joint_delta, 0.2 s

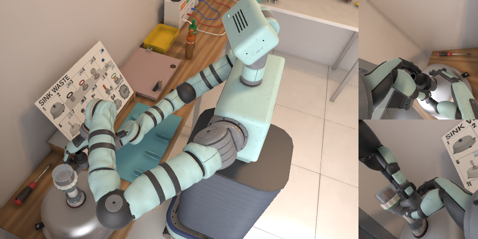R joints 57 -14 -57 58 -21 -23 155, 461 341 1003, 0 99 -14, 100 0 0, 47, tips 13 9 104, 18 70 105, 4 69 105. L joints 61 75 -49 121 107 -138 160, 460 341 1045, 0 0 -100, -55 -84 0, 48, tips 13 -9 104, 20 -70 106, 5 -69 105. Torso joints 285. Base. Camera 30 681 1839, 19 -61 -77, -93 -37 6

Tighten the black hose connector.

R500500500500500500500499t500499500i500500500m500500500 L500500500500500500499492t500495500i500504500m500505500 B500500500
